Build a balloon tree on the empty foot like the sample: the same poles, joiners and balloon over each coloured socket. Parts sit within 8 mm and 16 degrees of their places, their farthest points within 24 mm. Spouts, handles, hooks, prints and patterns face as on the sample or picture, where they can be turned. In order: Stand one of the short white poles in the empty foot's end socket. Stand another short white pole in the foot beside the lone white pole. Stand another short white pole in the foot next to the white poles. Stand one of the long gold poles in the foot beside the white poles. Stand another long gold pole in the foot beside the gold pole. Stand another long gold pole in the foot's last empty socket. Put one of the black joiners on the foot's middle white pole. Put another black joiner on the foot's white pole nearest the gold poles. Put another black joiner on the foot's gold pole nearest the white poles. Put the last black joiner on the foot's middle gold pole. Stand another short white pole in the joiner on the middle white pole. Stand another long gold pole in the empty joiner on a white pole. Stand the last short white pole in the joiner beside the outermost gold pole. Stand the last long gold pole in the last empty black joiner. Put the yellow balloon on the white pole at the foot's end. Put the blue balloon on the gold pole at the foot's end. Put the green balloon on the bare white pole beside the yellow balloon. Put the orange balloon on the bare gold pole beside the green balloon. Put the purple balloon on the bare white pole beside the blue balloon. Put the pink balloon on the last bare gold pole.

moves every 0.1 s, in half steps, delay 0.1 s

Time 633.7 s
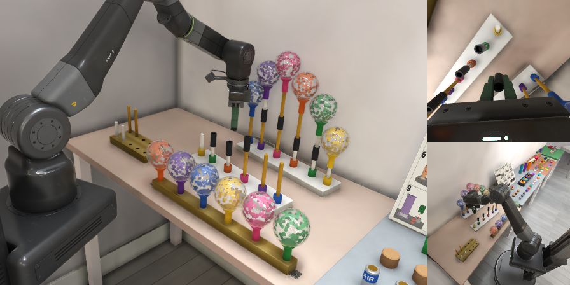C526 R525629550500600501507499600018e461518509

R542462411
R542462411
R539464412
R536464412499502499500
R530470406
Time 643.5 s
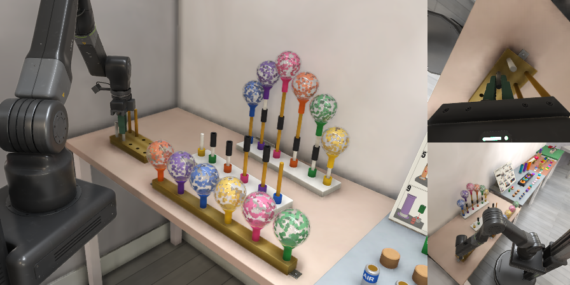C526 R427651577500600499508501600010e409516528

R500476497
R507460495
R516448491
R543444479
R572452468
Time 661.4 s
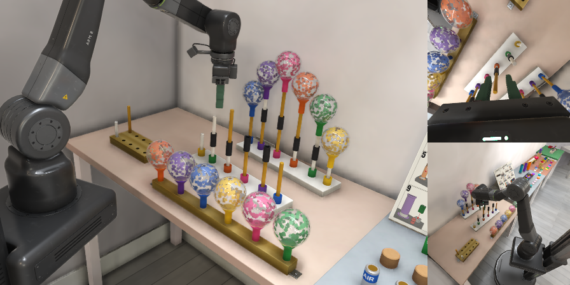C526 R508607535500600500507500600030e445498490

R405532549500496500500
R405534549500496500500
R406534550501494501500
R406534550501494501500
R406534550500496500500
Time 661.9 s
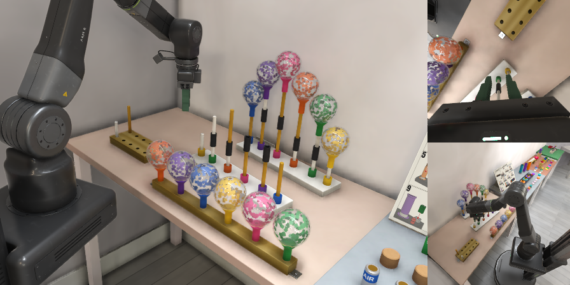C526 R482616549500600500502500600030e434497497

R408534549500496500500
R409534550501494501500
R409534550501494501500
R409534550501496501500
R408534549501496501500
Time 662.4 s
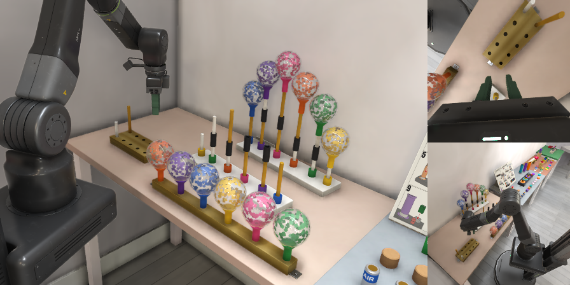C526 R456626564500600500497500600030e424501507

R409534550501494501500
R409536550500494500500
R409536550500496500500
R409536550501496501500
R416538546501496501500
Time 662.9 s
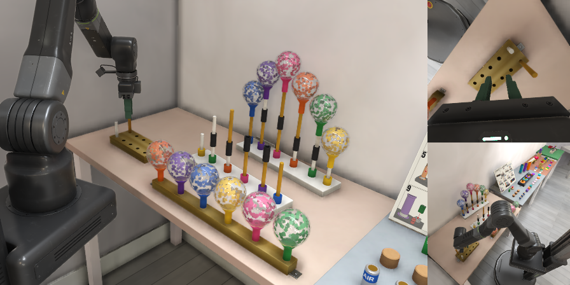C526 R433635577500600499493501600030e412507519

R441548533501496501500
R468556517
R488550505
R497536500
R503518497
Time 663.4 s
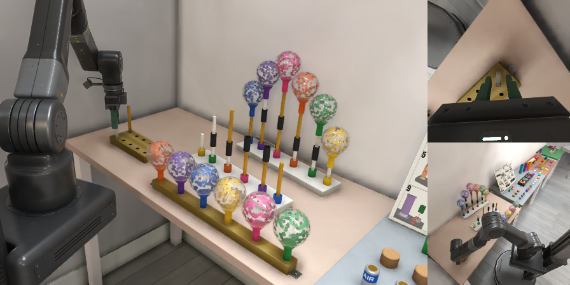C526 R419649585500600500491500600030e404517530

R503504497
hold
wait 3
R503498497
hold
R503498497
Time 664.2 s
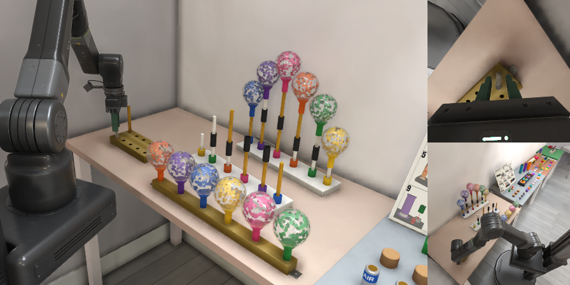C526 R420651584500600500491500600030e405518531

hold
hold
hold
R501498499500500500470
hold
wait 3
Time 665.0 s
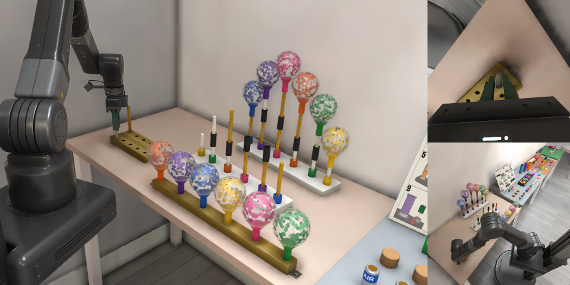C526 R420651584500600500491500600017e405518531

hold
R500492497
R500478497
R504462496
R510448492
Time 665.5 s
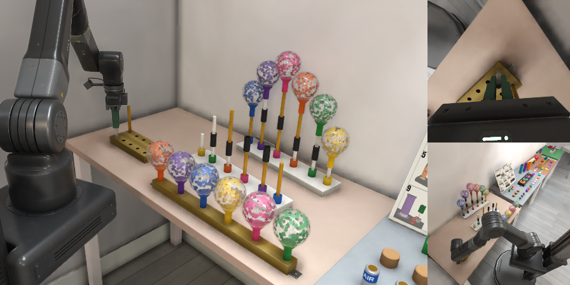C526 R420649584500600500491500600010e405517530

R529448477
R557456457500502500500
R576464445500504500500
R583468440499504499500
R585470439499504499500
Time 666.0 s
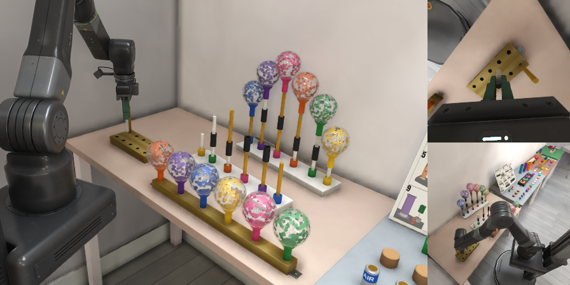C526 R431637577499600501492499600010e411508520

R583470440
R583470440500502500500
R583470440500504500500
R583470440
R583470440499504499500
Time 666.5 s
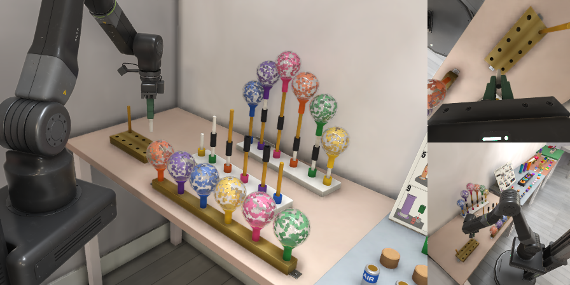C526 R457628559499600501496499600010e423501508

R583470440499504499500
R583470440499504499500
R582470439
R582470442500504500500
R582470442
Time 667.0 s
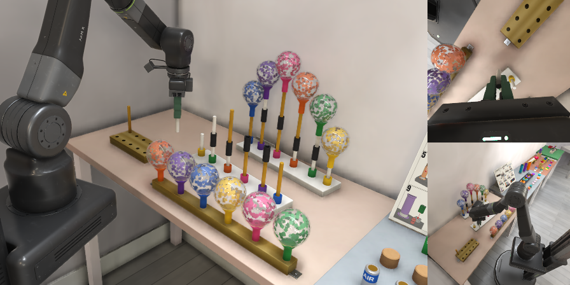C526 R480620542499600500499500600010e432497497

R580472440499504499500
R582472439
R583470440500502497500
R582470442501504499500
R582470442500504500500
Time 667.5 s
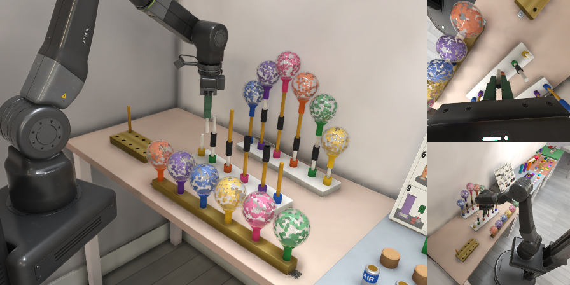C526 R501613528500600500502500600010e441496488

R580472440499504499500
R582472442499504499500
R582472442
R583476443500504500500
R581480446
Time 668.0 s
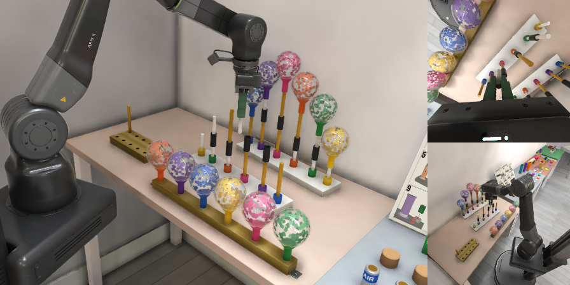C526 R527605510499600500505500600010e452498482

R577484451499504499500
R557494463
R533506478
R512510489
R503506494
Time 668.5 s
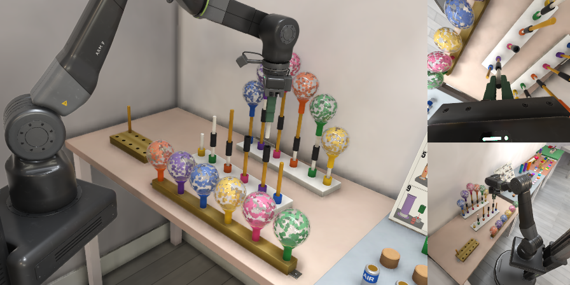C526 R543604500499600500508500600010e463504479

hold
hold
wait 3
R494498500
hold
R494498500
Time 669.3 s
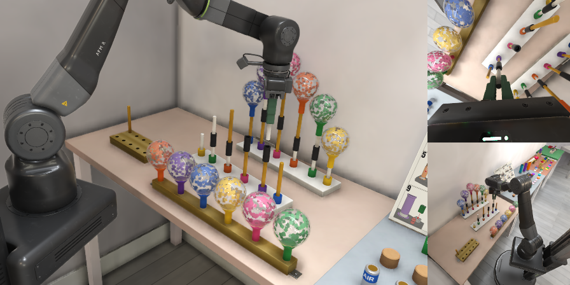C526 R543604500500600500508500600010e463504479

hold
hold
R500510500
R501520499
R501522499
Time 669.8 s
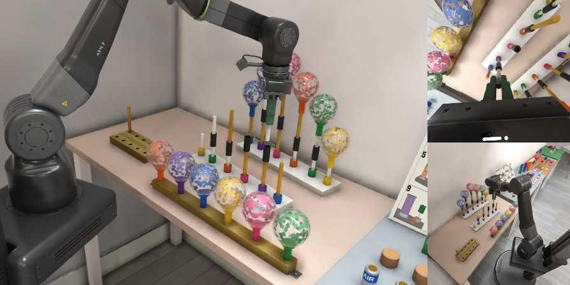C526 R543606500500600500508500600010e463504480

R499516499
R497512500501500499500
R497512500
R496514499
R497518497
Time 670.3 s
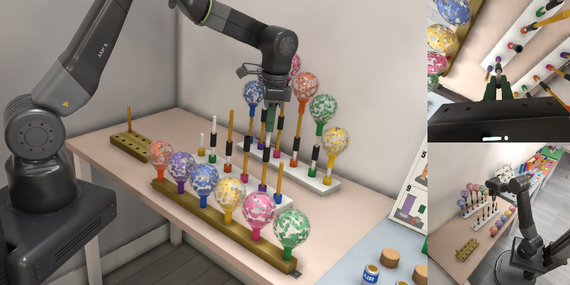C526 R543610500500600500508500600010e465506480

R499524499
R497528500
R496532499
R496534499
R496534499
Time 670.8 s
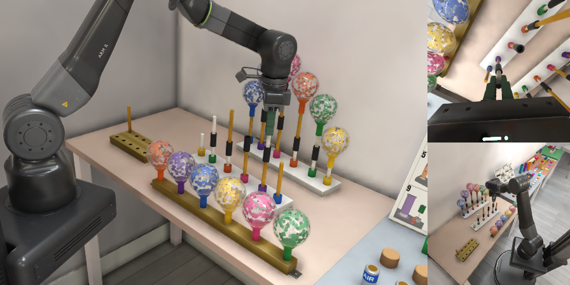C526 R544613500501600500508499600010e466506481

R496532499
R496528499
R496526499
R497528500
R497530500
hold
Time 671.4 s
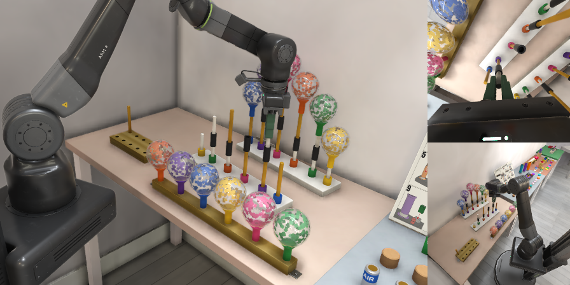C526 R544615500501600501508499600010e467507481

hold
R496522499
R496514499
R496504499
R496498499
R496496499
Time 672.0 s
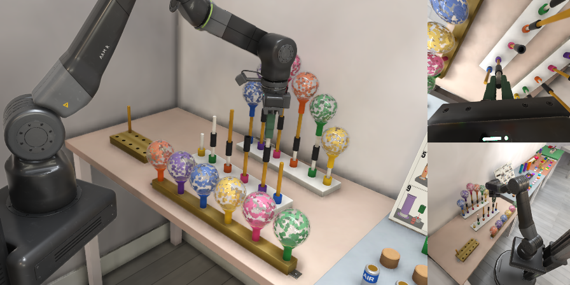C526 R544615500501600500508499600010e467507481

hold
hold
R496496499499500501520
hold
R497496500
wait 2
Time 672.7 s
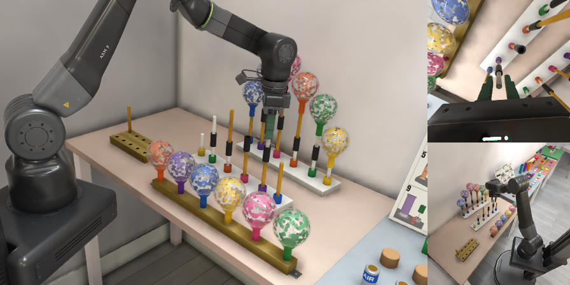C526 R543614500500600500508500600030e467507481

hold
R497490497
R497474497
R489456503
R475446515
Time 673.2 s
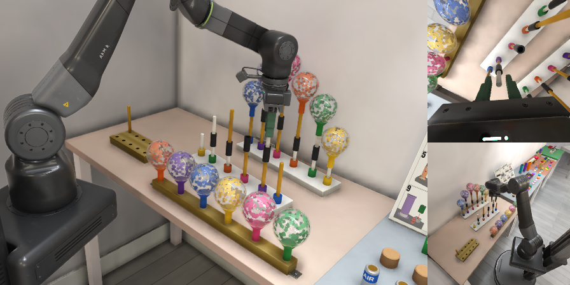C526 R543613500500600500508500600030e466506480

R454452531
R429470546
R414486560
R410494564
R413500564
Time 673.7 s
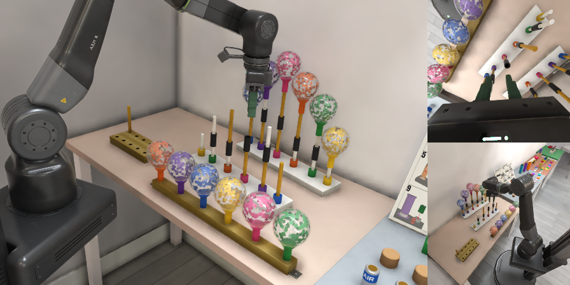C526 R529602510500600500508500600030e453499481

R413506564
R413510567501500501503
R416516567
R417518568
R417522568
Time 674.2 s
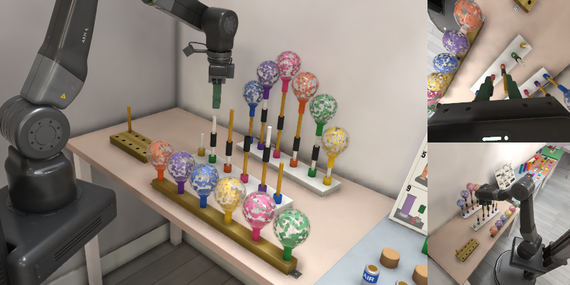C526 R505605529500600500508500600033e441495486

R420524568
R420524568
R419522567
R419522567501500499503
R420524568
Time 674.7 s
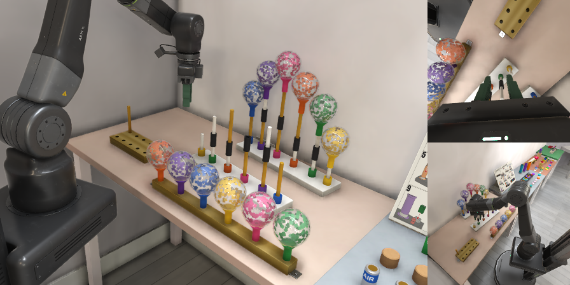C526 R483611548500600499508501600033e432496495

R420524568501500501500
R420524568501500501505
R420524568
R421524567
R421524567
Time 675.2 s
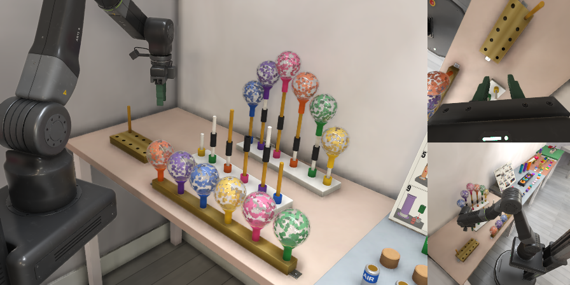C526 R461618567500600500508500600038e424500507

R420524565
R420524568
R421526567
R423530565
R438538552
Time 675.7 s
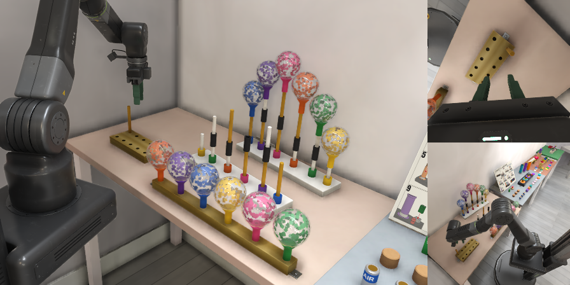C526 R439626587500600500508500600038e414508519

R463550529
R488550511
R497540503
R500526497
hold
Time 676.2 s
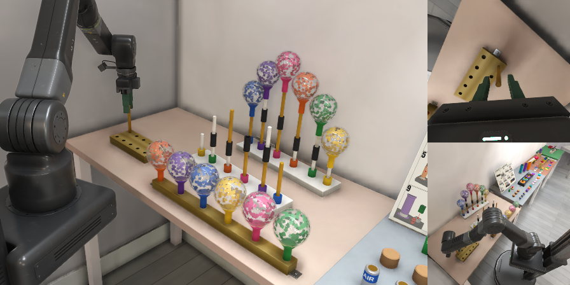C526 R430637595500600500508500600038e410516529

hold
R501498499
hold
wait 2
R504498496
hold
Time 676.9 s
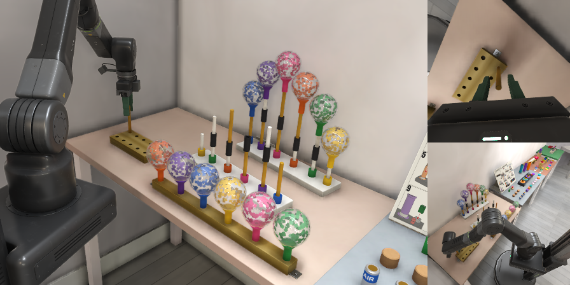C526 R430639594500600500508500600038e410517530

hold
hold
R501498499500500500462
hold
hold
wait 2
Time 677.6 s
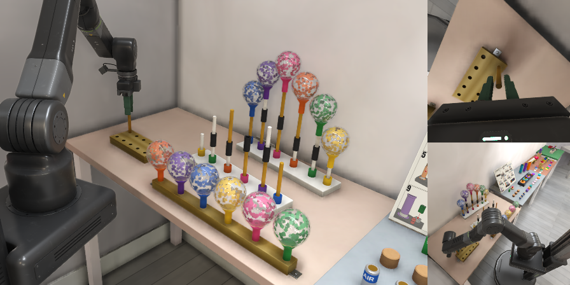C526 R430639594500600500508500600012e410517530

hold
R499492499
R499478499
R505460494
R512446489
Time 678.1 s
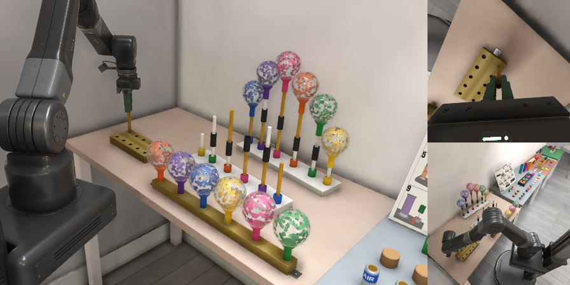C526 R430637594500600500508500600010e410516529

R530446473
R554454449
R573460434
R578464431
R577466429
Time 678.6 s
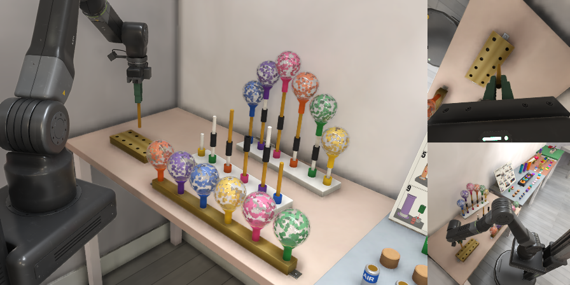C526 R443624583500600501508500600010e415507518

R577466429
R577466429
R577468429
R578466431
R578466431
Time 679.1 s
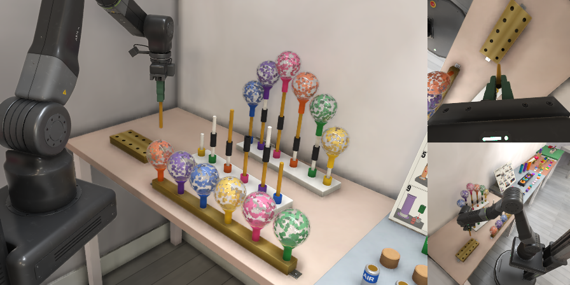C526 R465615564500600500508500600010e424499504

R576466431
R576466431
R576468431
R576468431
R576466431
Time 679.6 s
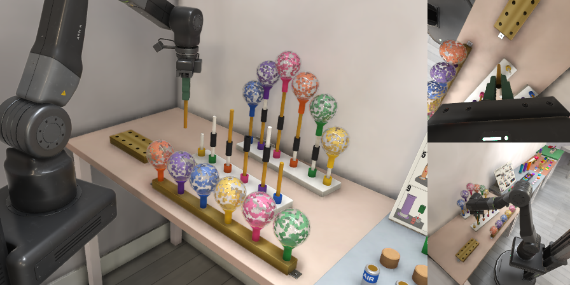C526 R486606545500600500508500600010e432495492

R577466432
R579466433
R579468433
R580466438
R583466443
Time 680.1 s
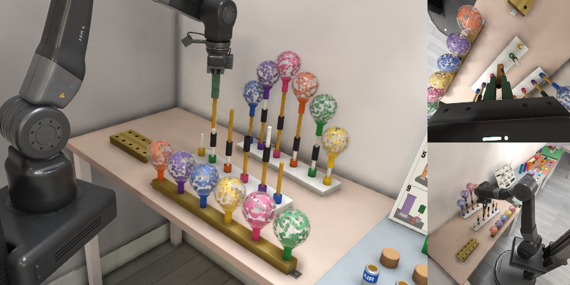C526 R509597527500600500508500600010e439494484

R585470450
R581474460
R565486472
R539502484
R516508491
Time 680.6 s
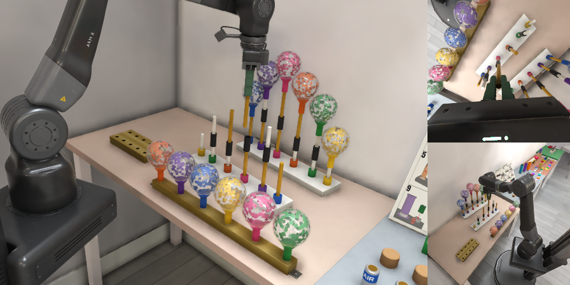C526 R530591516499600500508500600010e450497482

hold
R499500499
hold
hold
hold
hold
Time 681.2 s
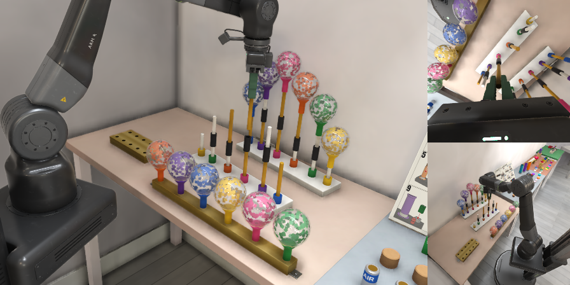C526 R531592515500600500508500600010e452498482

R493496502
R492496500
hold
hold
hold
R501512499
